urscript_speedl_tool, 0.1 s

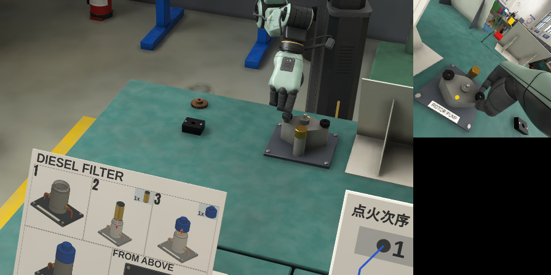R 243 1009 1587, 0 100 0, -29 0 -96, 11, tips 17 34 148, 21 75 149, 8 54 75, -13 52 67. Base. Camera 1099, 1 57 82, 100 -2 0

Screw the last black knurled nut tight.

speedl(in_tool([-0.005, -0.002, -0.001, 0.00, 0.00, 0.00]), a=5)
rq_move(227)
set_thumb([0.000, 0.000, 0.000])
set_index([-0.001, 0.010, 0.002])
set_middle([0.000, 0.000, 0.000])
set_ring([0.000, 0.000, 0.000])
set_base([0.000, 0.000, 0.00])
